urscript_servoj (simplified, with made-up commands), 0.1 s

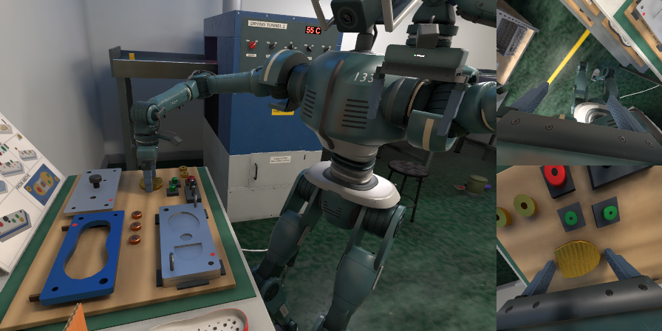R joints 56 74 -67 101 -101 82 59, 415 -405 33, 0 1 -100, 54 84 1, 93. L joints 122 56 -69 136 -42 106 -89, 215 193 334, 0 0 -100, 0 -100 0, 110. Torso joints 386. Base. Camera 772 347 444, -66 -63 -40, -71 70 6
right: servoj([0.9776, 1.2862, -1.1712, 1.7702, -1.7573, 1.4296, 1.0381])
right: rq_move(39)
left: servoj([2.1222, 0.9837, -1.2014, 2.3795, -0.7269, 1.8553, -1.5542])
left: rq_move(0)
set_torso([0.386])
set_base([0.000, 0.000, 0.0000])

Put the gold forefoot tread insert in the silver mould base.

right: rq_move(132)
set_base([0.000, 0.000, 0.0002])
